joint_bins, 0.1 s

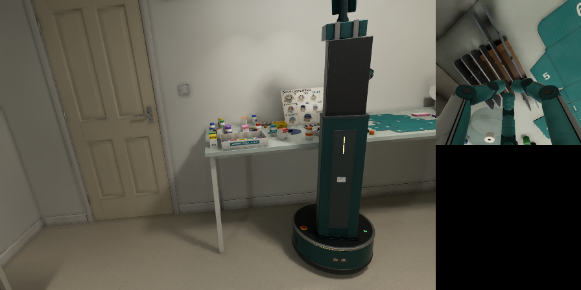R joints 34 53 52 38 -91 113, 593 -271 985, 0 0 -100, -79 -62 0, 12, tips 0 -14 152, 12 7 153, -12 7 152. Torso joints 725. Base. Camera -1630 377 1396, 92 22 -31, 20 -98 -9

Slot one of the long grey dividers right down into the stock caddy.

128 128 128 128 128 128 21 128 128 128 128 128 128 128 128 128 120 128 128 128
